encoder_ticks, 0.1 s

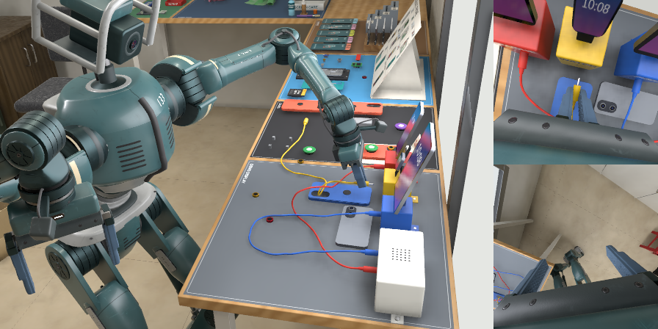R joints 149 70 -119 95 -69 115 -125, 375 -420 314, 0 -1 -100, -50 -86 1, 110. L joints 112 64 -124 105 -101 65 -118, 495 361 52, 29 10 -95, 33 -95 0, 12. Torso joints 330. Base. Camera 936 -747 818, -50 69 -51, 83 55 -7
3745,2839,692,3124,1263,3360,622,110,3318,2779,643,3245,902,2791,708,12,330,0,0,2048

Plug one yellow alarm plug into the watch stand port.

3745,2840,692,3124,1263,3360,622,110,3302,2768,642,3231,896,2774,711,0,330,0,0,2048
